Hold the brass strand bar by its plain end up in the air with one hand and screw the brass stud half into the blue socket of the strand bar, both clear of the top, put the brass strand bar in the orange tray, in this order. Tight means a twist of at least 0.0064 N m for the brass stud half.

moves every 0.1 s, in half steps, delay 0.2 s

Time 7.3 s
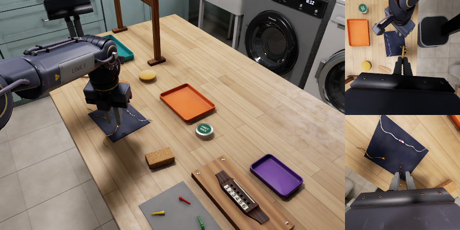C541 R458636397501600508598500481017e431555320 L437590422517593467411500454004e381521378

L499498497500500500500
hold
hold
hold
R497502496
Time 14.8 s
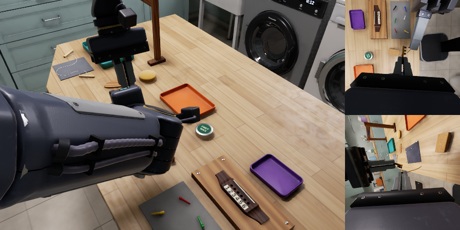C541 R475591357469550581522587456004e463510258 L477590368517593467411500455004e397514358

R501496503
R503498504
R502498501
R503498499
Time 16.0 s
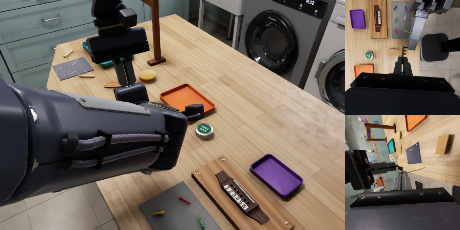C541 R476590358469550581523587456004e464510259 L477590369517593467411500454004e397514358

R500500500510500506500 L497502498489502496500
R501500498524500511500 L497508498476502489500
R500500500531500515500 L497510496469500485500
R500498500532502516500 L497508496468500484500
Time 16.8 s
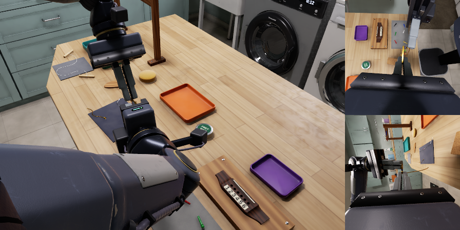C541 R476590358463519591509598483004e475520257 L477593368529576442411500455004e394519368

R497498496522502510500 L497504496478502490500
R494498494 L497500496491500495500
R492496493502500501500
hold
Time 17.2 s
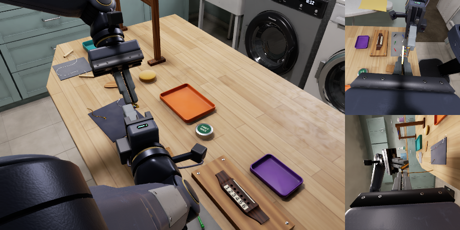C541 R476590358462500593500600500004e483529257 L477594368535562430411500455004e392525376

hold
R498500499
hold
hold
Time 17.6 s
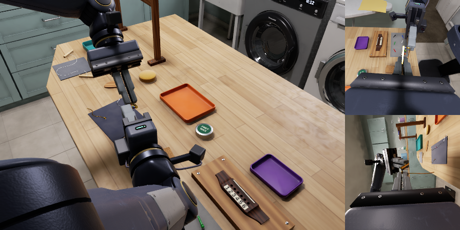C541 R476590358463499593499600500004e483529257 L477594367535562430411500455004e392525376

hold
R498498499500500500513
hold
hold
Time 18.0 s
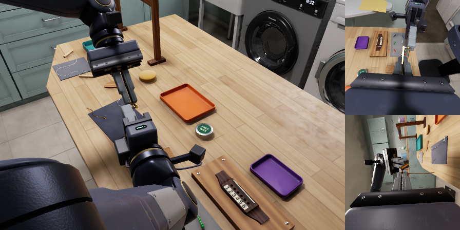C541 R476590358462499593499600500004e483529257 L477594367535562430411500455004e392525376

hold
R499498497
R499498493
R496500486501500498500
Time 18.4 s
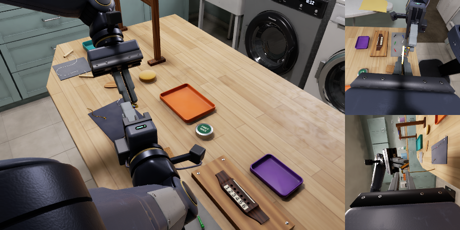C541 R476590358462499593499600500017e483529257 L477594368536562430411500455004e392525376

R495500481504502489500
R497500477507504474500
R499498481514508455500 L496496500502492508500
R502500485519510437500e492488493 L491494500508484518500
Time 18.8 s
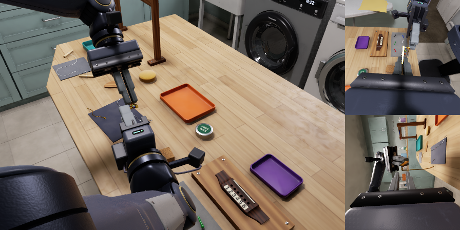C541 R475590355463500593505600502017e483528255 L477594368536562430411500455004e392525376

R503500490523510421500e492490498 L487492495514470533500
R506498494527512410500e495492497 L482488492520456546500
R508498493525514406500e495492497 L480484491525444549500
R508500493523514405500e493492501 L481482489526438547500
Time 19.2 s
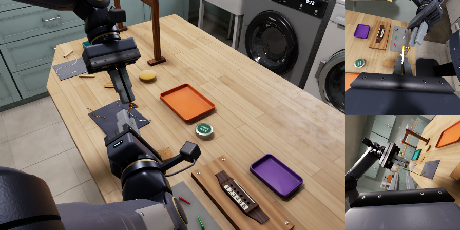C541 R476590353471502596553584515017e481525253 L475593367534573440421488440004e391520371

R507500495521514404500 L483484486527434542500
R508498498520514403500 L486484483530432537500
R507496499515514412500 L488486480529432530500
R503498504513512420500 L491488479530434524500
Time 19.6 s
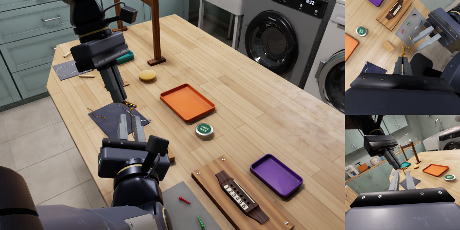C541 R478591352482501598595527517017e480524253 L472590365527592471462483409004e389508354

R501500510510508441500 L493492484523450515500
R500500516505506462500 L497494489516468509500
R498498524502504480500 L497498496507484504500
R495498525
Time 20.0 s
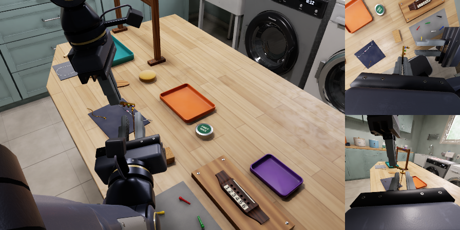C541 R480591353490500600596475509017e479523255 L470588361519598499504498400004e390502337

R494498522501500498500
R497498514
hold
L497498498
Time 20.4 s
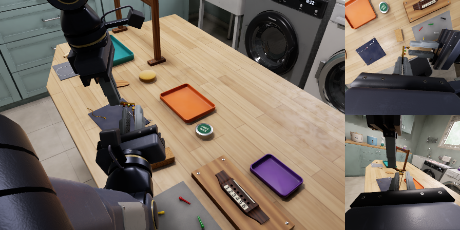C541 R479590358492499600595469508017e478524259 L470588361518598502509500400004e391502334

R498498499
hold
hold
hold
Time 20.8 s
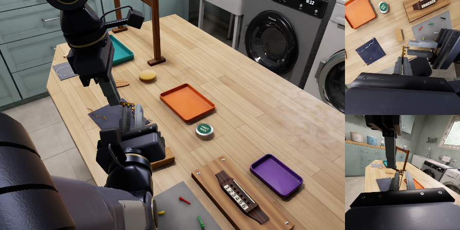C541 R479590358492499600595469508017e478524259 L470588361518598502508500400004e391502334

R497498501
hold
R497500501
hold
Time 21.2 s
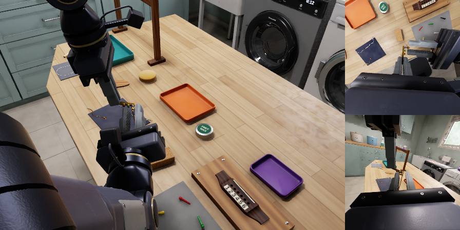C541 R479590359492499600595469508017e478524259 L470588361518598502508500400004e391502334

hold
hold
hold
R497496501500500500495
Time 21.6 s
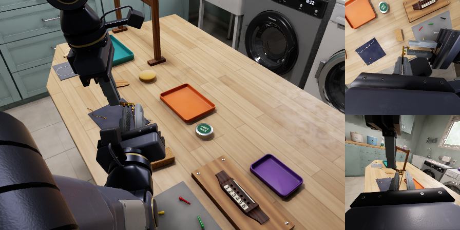C541 R479590359492499600595469508017e478524259 L470588361518598502508500400004e391502334

R497496501500500500483
hold
hold
hold
R497498498501500507500
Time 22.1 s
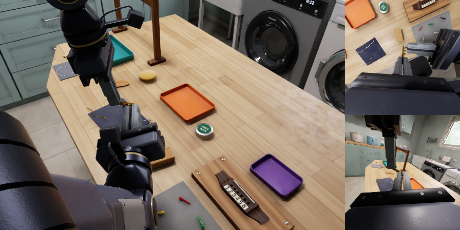C541 R479590359492500600595469508004e478524259 L470588361518598502508500400004e391502334

R497498498497498546500
R498498499492498587500
R498498499491500607500
R498498499491500610500
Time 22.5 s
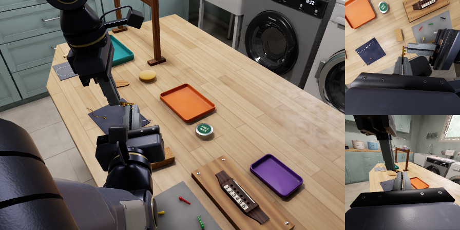C541 R479590359491499600599493509004e479524258 L470588361518598502508500400004e391502334

R498498499491500610500
R498498499491500610500e513514485
R498498499491500610500
R498498499492498612500
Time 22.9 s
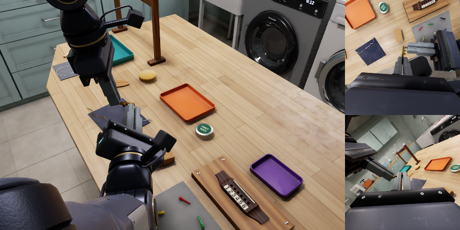C541 R479590359492500600573568506004e482527254 L470588361518598502508500400004e391502334

R498498499491498610500
R498498499490500611500
R498498499490500611500
R498498499491500610500
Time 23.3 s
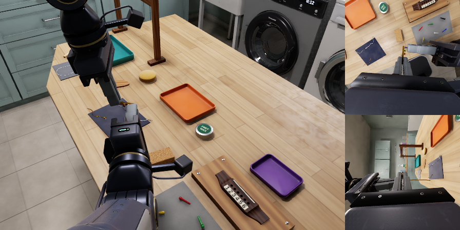C541 R479590359491500600500600500004e486531249 L470588361518598502508500400004e391502334

R498498499490500611500
R498498499490500611500
R498498499492500612500
R498500499492500604500e513524485
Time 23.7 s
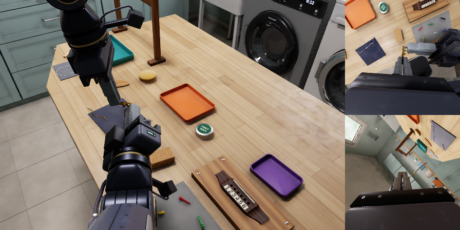C541 R479590359491500600427568494004e489535245 L470588361518598502508500400004e391502334

R498498499496500564500
R498498499499500522500
hold
hold
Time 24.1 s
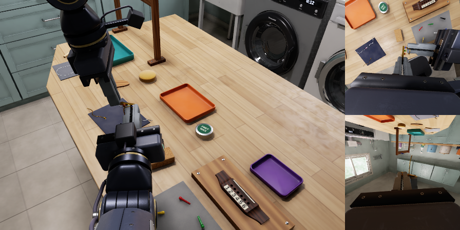C541 R479590359492499600401514492004e491540241 L470588361518598502508500400004e391502334

R497498501500500500510
R497498501500500500508
hold
hold
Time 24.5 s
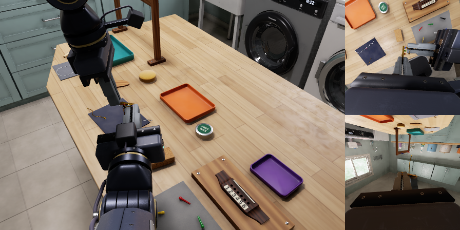C541 R479590359492499600401513492004e491540241 L470588361518598502508500400004e391502334

hold
hold
R497500498499500497500
R497500498502500467500
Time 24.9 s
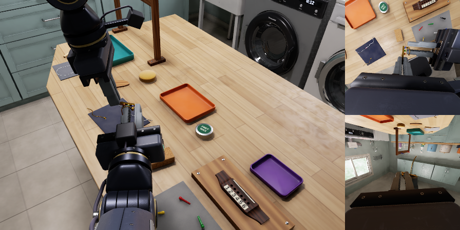C541 R479590359492499600401513492012e491540241 L470588361518598502508500400004e391502334

R498498499506500423500
R497498501509500395500
R497498501510500389500
R498498499510502389500
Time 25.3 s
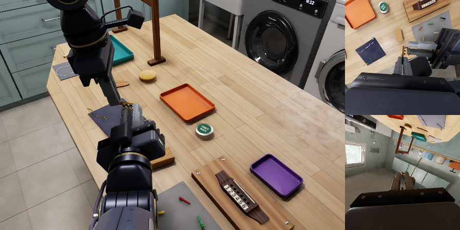C541 R479590359491500600413548493012e490538242 L470588361518598502508500400004e391502334

R498500499511502387500
R497500501510500389500
R497498501509500390500
R498498499509502386500
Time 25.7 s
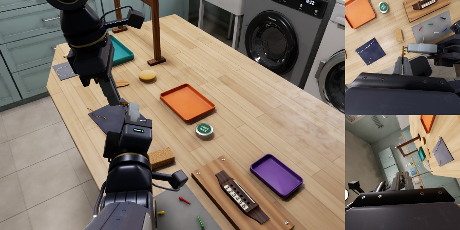C541 R479590359491499600477597499012e487533247 L470588361518598502508500400004e391502334

R498500499508502388500
R498498499509502390500
R497498501510500389500
R497500501510500389500
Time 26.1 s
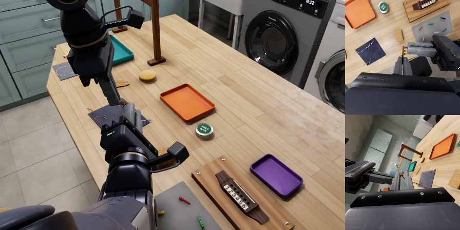C541 R479590359492500600556582505012e484529252 L470588361518598502508500400004e391502334

R498498499511500387500
R498498499509500390500e481484526
R498500499508502388500
R497498501510502389500
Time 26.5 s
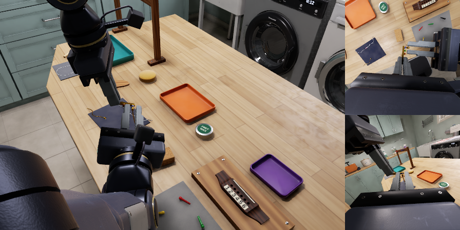C541 R479590359491499600599513509012e481526256 L470588361518598502508500400004e391502334

R497498501510500389500
R498498499509500390500
R498498499510500389500
R498500499509500390500
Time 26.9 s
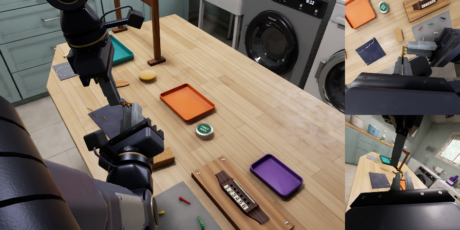C541 R479590359491500600576435506012e477523261 L470588361518598502508500400004e391502334

R497500501510500389500
R496498500509502386500
R496498500510502389500
R498498499511500387500e479494529
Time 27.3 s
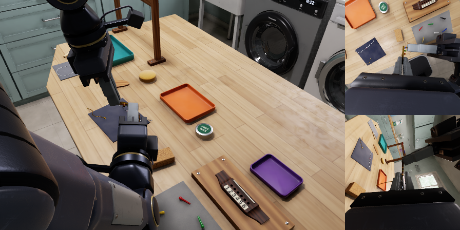C541 R479590359491499600505400500012e473521266 L470588361518598502508500400004e391502334

R498500499509500390500
R498500499506500421500
R498498499502500467500
hold
